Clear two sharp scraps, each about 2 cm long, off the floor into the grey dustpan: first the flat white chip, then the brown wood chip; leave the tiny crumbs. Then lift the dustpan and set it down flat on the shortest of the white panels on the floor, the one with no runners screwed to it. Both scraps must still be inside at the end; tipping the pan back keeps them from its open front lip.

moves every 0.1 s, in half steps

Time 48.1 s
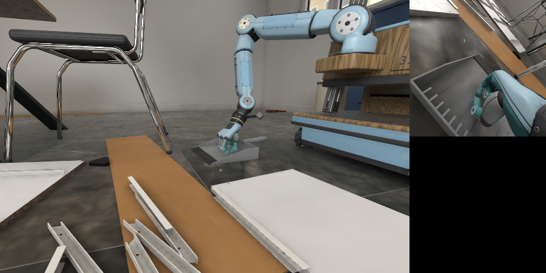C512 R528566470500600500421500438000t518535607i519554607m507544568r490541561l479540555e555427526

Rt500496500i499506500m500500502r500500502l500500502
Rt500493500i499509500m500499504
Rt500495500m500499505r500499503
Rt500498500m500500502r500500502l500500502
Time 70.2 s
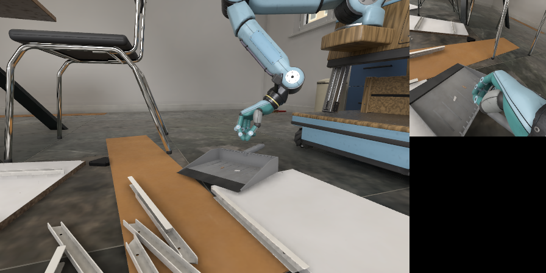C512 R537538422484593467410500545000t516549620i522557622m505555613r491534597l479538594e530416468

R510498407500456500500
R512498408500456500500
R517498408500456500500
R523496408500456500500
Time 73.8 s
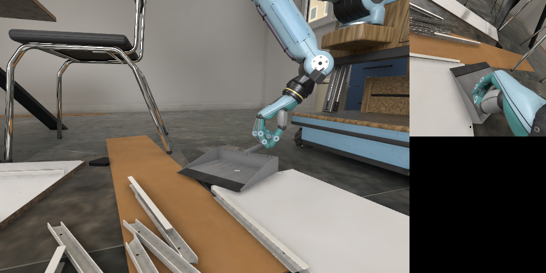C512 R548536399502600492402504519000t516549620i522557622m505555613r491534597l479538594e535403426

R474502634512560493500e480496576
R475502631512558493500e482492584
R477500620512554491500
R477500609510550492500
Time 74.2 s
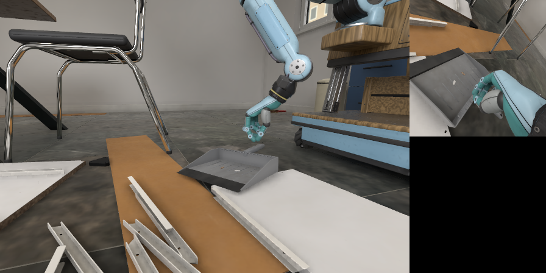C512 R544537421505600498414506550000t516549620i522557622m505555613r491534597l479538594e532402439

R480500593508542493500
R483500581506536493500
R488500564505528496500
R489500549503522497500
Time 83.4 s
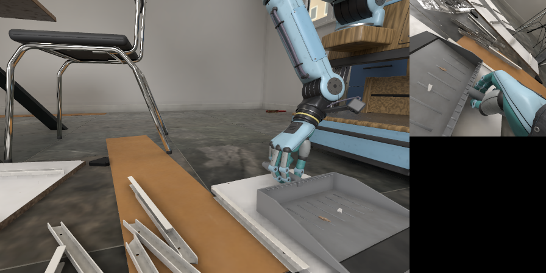C512 R555552372506600497409504458016t515536624i523568624m503568623r491531580l479542597e542412405

hold
hold
R502496499501500502500
R501496497503500503500
R501494497506500504500
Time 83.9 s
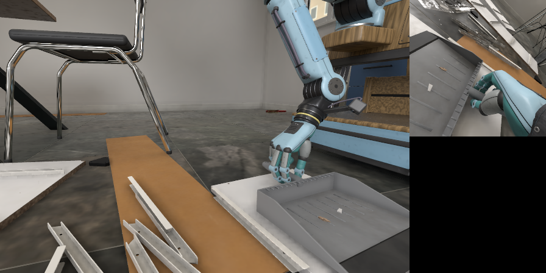C512 R555552372505600498409504458016t516537624i523568624m503568623r491531580l479542597e542412404

R501494497506500504500
hold
hold
R500498500500500500500
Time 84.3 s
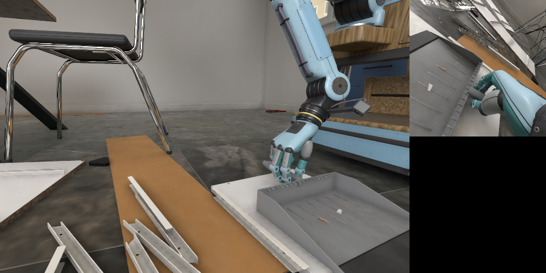C512 R555551372503600501409503459016t516537624i523568624m503568623r491531580l479542597e544411401

hold
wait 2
Rt501486500i500508500m500507499l502496496
Rt504484500i500507499m500506498l503494494
R500496500t506482500i499506499m501506498l503493494
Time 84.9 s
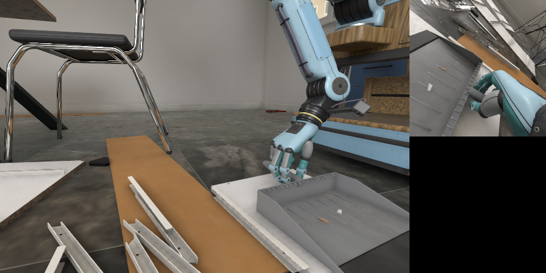C512 R555551372503600501409503458028t517529624i523572624m503572622r491531580l479539595e544411401

R500498500502500499500t500481499i499508500m500510501l501499499
Rt496491500i499505502m500505503l500502502
Rt495497500i499502501m500501503l500504503
Ri499499501m501499502
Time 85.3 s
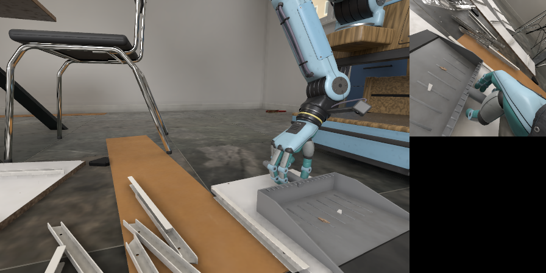C512 R555551372504600502409504458050t516513624i522579625m503579624r491531580l478538595e544411401

Rt499502500
Rm500500501
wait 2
R500482500
R500464500
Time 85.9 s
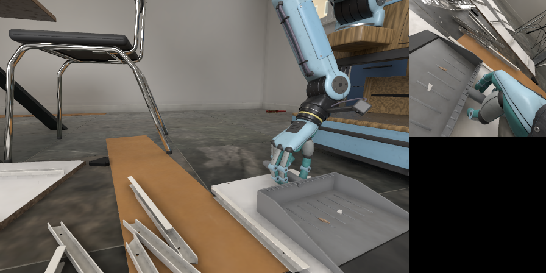C512 R555550372504600502409504458048t515515624i521578625m504578625r491531580l478539595e544410401

R500440500
R500424500
R500410500
R500402500
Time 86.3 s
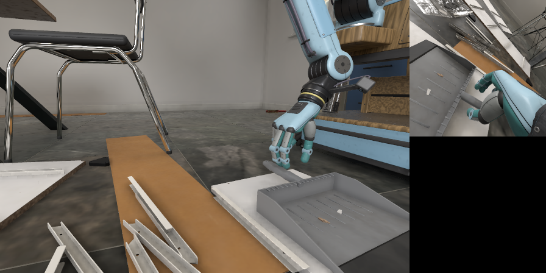C512 R555538372504600502409504458048t515515624i521578625m504578625r491531580l478539595e546399402

R500402500e521402522
R502408499
R500420500
R502432499
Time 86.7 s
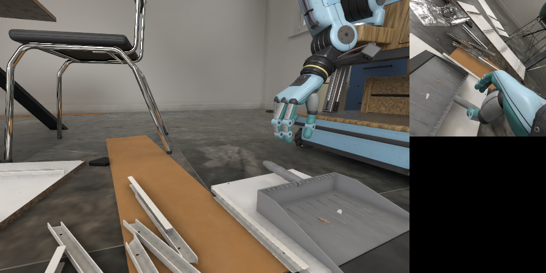C512 R555523372504600502409504458048t515515624i521578625m504578625r491531580l478539595e550383405

R500454500
hold
hold
hold
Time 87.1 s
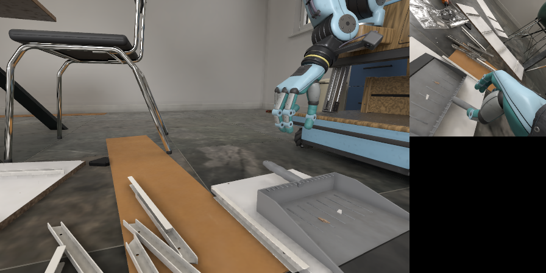C512 R555519372504600502409504458048t515515624i521578625m504578625r491531580l478539595e552377406

hold
hold
hold
hold
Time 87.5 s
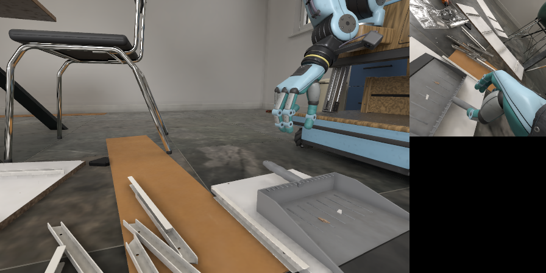C512 R555519372504600502409504458048t515515624i521578625m504578625r491531580l478539595e552377406

hold
hold
hold
hold
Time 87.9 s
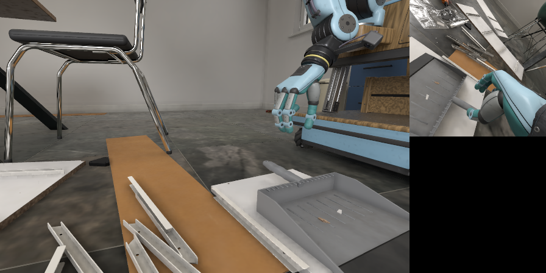C512 R555519372504600502409504458048t515515624i521578625m504578625r491531580l478539595e552377406

done
